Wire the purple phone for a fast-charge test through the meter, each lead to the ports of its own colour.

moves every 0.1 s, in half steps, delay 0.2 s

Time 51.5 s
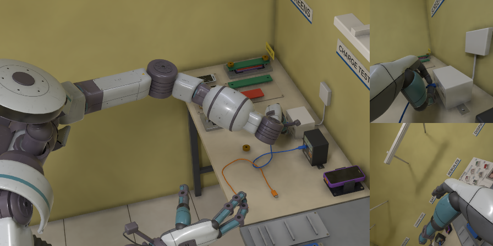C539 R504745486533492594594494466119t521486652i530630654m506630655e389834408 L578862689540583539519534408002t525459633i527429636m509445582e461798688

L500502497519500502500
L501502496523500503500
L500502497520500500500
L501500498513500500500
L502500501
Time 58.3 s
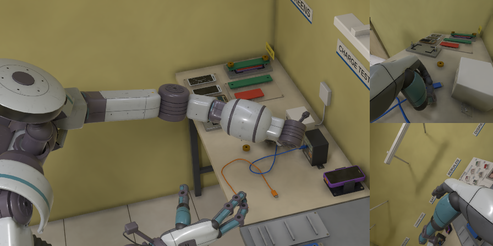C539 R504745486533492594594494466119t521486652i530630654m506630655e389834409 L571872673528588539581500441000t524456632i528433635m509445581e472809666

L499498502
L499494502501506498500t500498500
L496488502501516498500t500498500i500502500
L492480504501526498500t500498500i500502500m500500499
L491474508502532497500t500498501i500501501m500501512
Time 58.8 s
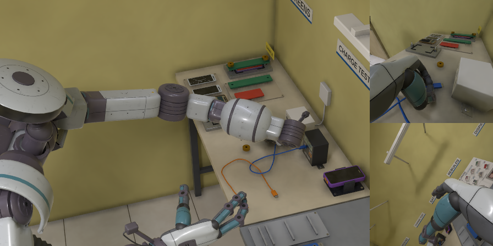C539 R504745486533492594594494466119t521486652i530630654m506630655e389834409 L571871673530587539579500439000t524454632i528434634m509445581e470809669

L490478513502536497500t500496501i501503500m500501512e462482572
L491484518504538498500
L494488521503536500500t500496500
L497494513501522498500t500499499i499501499m499500500
L499498504t500498499m500500497
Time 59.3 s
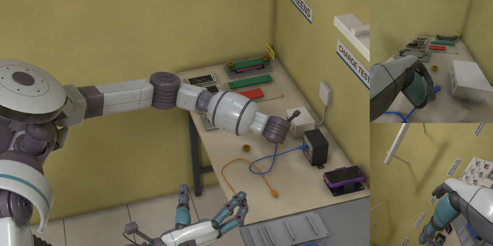C539 R504745486533491594594494466119t521486652i530630654m506630655e389835408 L569866676542586530557501418000t524452634i529436636m509446593e460805686

Li500502499m500501496
Lm500500496
L503500500500496500500t500499499i500501499
L503502500499490502500t500505500i499494500m500500501
L507502498498482503500t500511500i498486500m500500503
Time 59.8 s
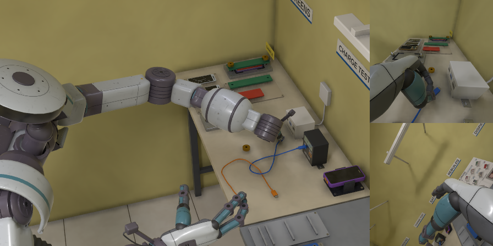C539 R504745486533492594594494466119t521486652i530630654m506630655e389834408 L569865677544585528552501415000t524452634i528435636m508446589e459805687

L511504496498472503500t500514502i498484500
L515504494496466502500t500510500m500500503
L515506494495464504500
L514506495496464505500
L512508497498468503500
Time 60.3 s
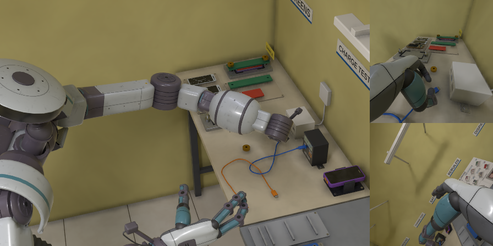C539 R504745486533492594594494466119t521486652i530630654m506630655e389834408 L571866676536587534569500428012t524465634i526419635m508446592e468807675

L510512497499476502500
L504516498499486502500
L501518498500494500500t500499500
L500518500
L500516500
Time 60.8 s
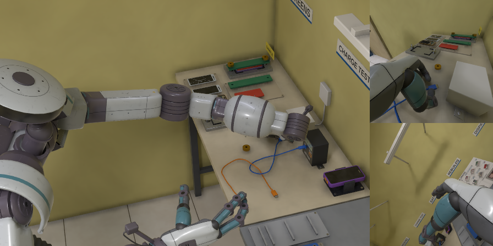C539 R504745486533492594594494466119t521486652i530630654m506630655e389834408 L573869676525589538583500445013t524466633i526418635m508446593e474808662

hold
hold
L500500500
hold
hold
hold
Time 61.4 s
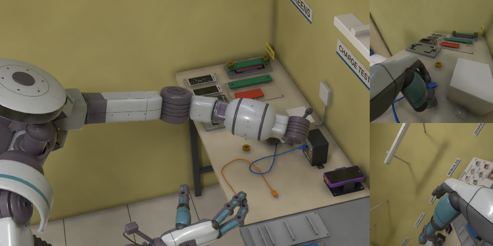C539 R504745486533492594594494466119t521486652i530630654m506630655e389834408 L573872676526588539583500445012t524465633i526418635m508446593e474809662

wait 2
L500502500t500498499i500502499m500500499
Lt500499500i500502500m500499500e502494501
Lt500496500i500505500
L500498500i500504500m500500501
Li500505500
Lt500498500i500505500
Lt500498500i500505500
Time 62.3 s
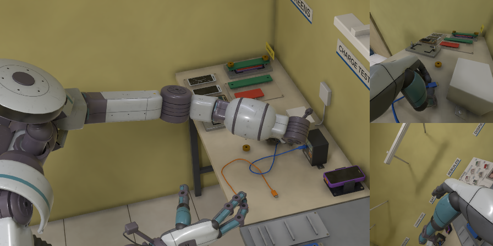C539 R504745486533492594594494466119t521486652i530630654m506630655e389834408 L573872676526588539583500445006t524461633i526423635m508446593e474808662

Lt500497500i500505500
Lt500496500i500502500
Lt500499499i500501499m500500499
Lt501498498i501503498m500500496
Lt501497497i501505497
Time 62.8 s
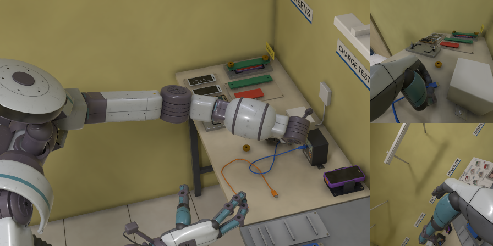C539 R504745486533492594594494466119t521486652i530630654m506630655e389834408 L573872676526588539583500445002t524459634i527427636m508446593e474808662

Lm500500496
Lt501495499i501505498m500500496
Lm500500496
Lt501496499m500500496
Lt500498499i500503498m500500496
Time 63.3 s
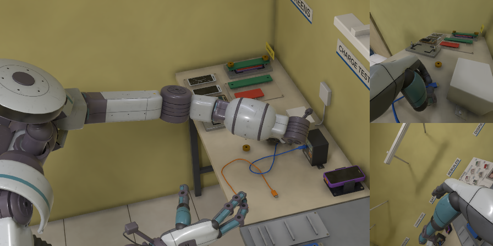C539 R504745486533492594594494466119t521486652i530630654m506630655e389834408 L573872676526588539583500445002t524459633i527428635m509446587e474808662

Lm500500496
Lm500499497
hold
hold
L499494502500506500500
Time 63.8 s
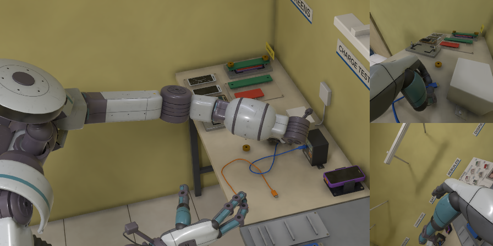C539 R504745486533492594594494466119t521486652i530630654m506630655e389834408 L573872676526588539583500445002t524459633i527428635m509445581e474808662

L496488502501512498500
L495480504501522498500
L494476505501528498500
L494476511502532497500t500497499i500504498
L495480514502534497500t501496499i501505498m500500499
